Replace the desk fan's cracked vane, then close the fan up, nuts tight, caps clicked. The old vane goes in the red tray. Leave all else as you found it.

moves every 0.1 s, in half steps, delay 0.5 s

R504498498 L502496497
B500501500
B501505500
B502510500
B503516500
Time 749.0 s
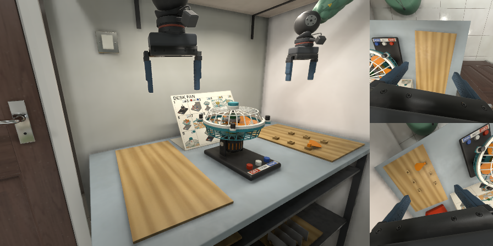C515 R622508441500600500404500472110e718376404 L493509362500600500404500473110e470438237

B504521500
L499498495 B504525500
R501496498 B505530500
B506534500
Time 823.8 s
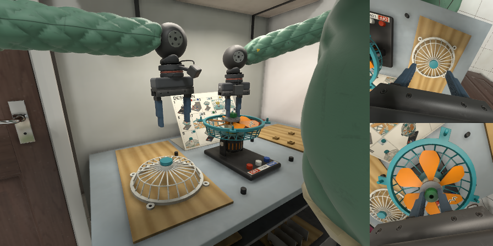C515 R546540418500600500592500540029e666448409 L491533370500600500414500449074e380468311

R502498497500388500500e488500505
R503496499499386502500
R503496499500386500500
R504498498500386500500e491500504
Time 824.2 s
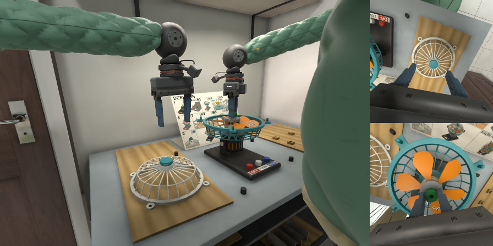C515 R546540418500600499532501595029e666446409 L491533370500600500414500449074e380468311

R501496498500386500500
R503496499500388500500
R503498499500386500500e491500504
R501496498500390500500
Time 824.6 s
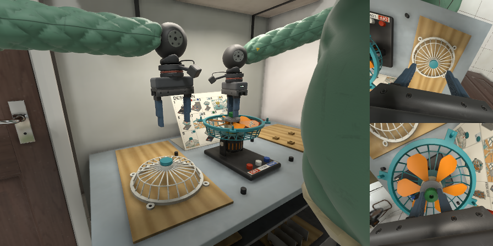C515 R546540417500600499452501588029e666446409 L491533370500600500414500449074e380468311

R501496498500386500500
R502498497500386500500e494502503
R503498499500386500500
R501496498500398500500e491498504
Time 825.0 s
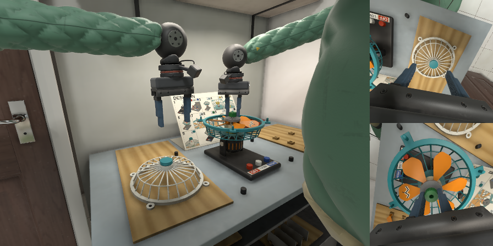C515 R546540417500600500405500532029e666445409 L491533370500600500414500449074e381468311

R501496498500434500500
R501496498500476500500
hold
hold
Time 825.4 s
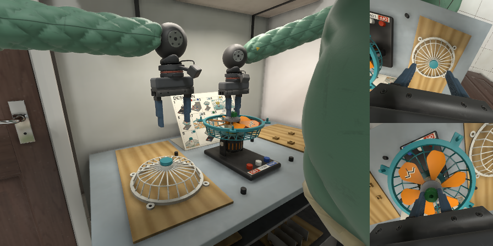C515 R546540417500600500413500451029e665444410 L491533370500600500414500449074e381468311

R501486498 L510488506
R504472498 L525482517
R513456501500504500500 L551480539
R531446506500510500500 L574482561
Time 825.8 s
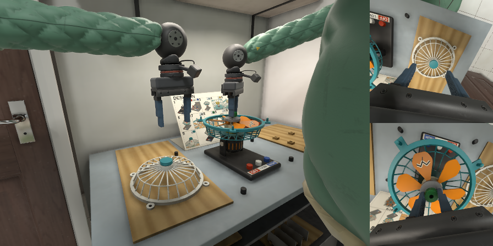C515 R546540417501600500446500416029e665443410 L491533370500600500414500449074e381468311

R564444516500524500500e554480474 L592486576e576500613
R598450526500536500500e585482457 L605490586e592504617
R621472530499544502500e600498447 L611494587e598508614
R624500530500544500500e595514446 L608498585e599512601
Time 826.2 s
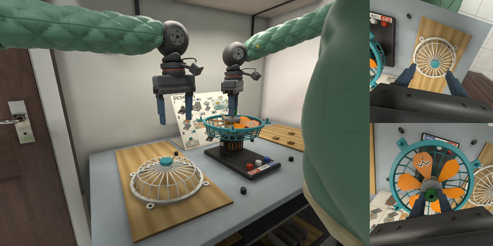C515 R546536418501600500446500416029e667441409 L494531373500600500414500449074e384467318

R618530528501544498500e581530452 L603504585e603512594
R608554530501544498500e566536457 L599506585e602510584
R594582524501546498500e548544468 L591512578
R577596519501546498500e533546480 L577518567
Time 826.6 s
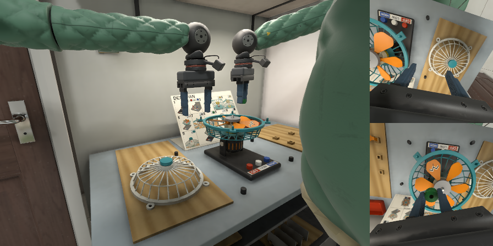C515 R562525422500600500430500428029e685437399 L514529390500600500414500449074e402467342

R559610513501546498500e517554491 L548524544
R547620511502546501500e502554501 L523524520
R530622504502544501500e489552512 L503514502
R520616502500542500500
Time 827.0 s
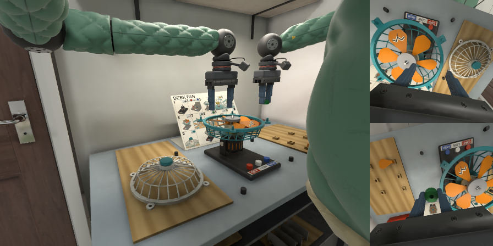C515 R584532428500600500412500452029e699441390 L534530407500600499414499449074e419468357

R512600500501532498500
R505580499503524499500
R501550498502514501500
R499530497500506500500
